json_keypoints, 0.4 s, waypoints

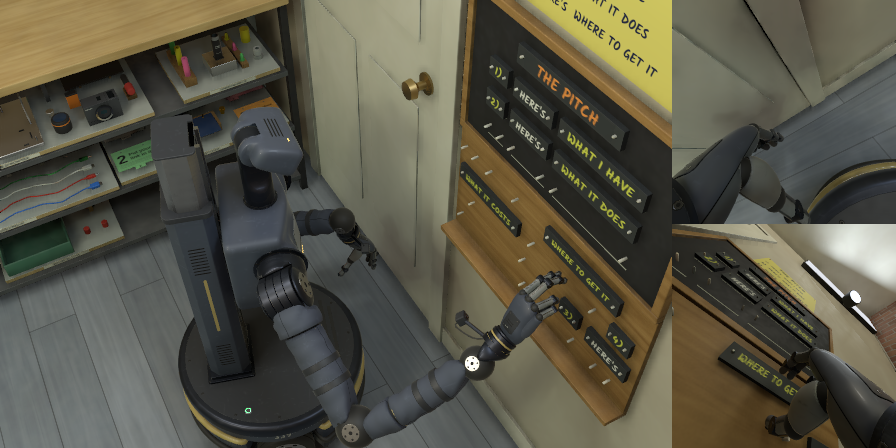R 619 -403 856, 96 29 2, -2 -1 100, 61, tips 15 9 124, 24 85 125, 6 85 125, -10 40 66, -21 39 60. L 293 169 333, -32 -13 -94, -86 -36 35, 96, tips 15 12 123, 21 -106 124, 4 -106 125, -13 -107 122, -28 -104 102. Base. Camera 72 -1356 2207, 7 67 -73, 98 -17 -6
{"right": {"points": [504.7, -437.8, 854.1, 620.2, -402.6, 815.7, 618.8, -403.5, 897.1], "thumb": [14.6, 8.6, 124.5], "index": [24.1, 85.0, 125.4], "middle": [6.0, 84.9, 125.3], "ring": [-9.9, 39.9, 66.1], "little": [-21.5, 38.9, 60.0]}, "left": {"points": [331.5, 184.7, 445.2, 242.9, 147.8, 352.6, 343.2, 190.1, 312.5], "thumb": [15.0, 12.0, 123.1], "index": [21.1, -105.7, 124.2], "middle": [4.0, -106.2, 125.3], "ring": [-12.6, -106.9, 121.5], "little": [-28.2, -104.4, 102.2]}, "base": [0.0, 0.0, 0.000]}

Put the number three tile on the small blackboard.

{"right": {"points": [514.9, -438.6, 759.9, 630.5, -403.8, 721.2, 629.1, -404.0, 802.7], "thumb": [14.7, 8.0, 124.5], "index": [24.0, 85.2, 125.4], "middle": [5.9, 84.7, 125.3], "ring": [-10.0, 39.8, 66.1], "little": [-21.4, 38.4, 59.3]}, "left": {"points": [331.4, 184.7, 444.9, 242.8, 147.8, 352.4, 343.1, 190.1, 312.3]}}
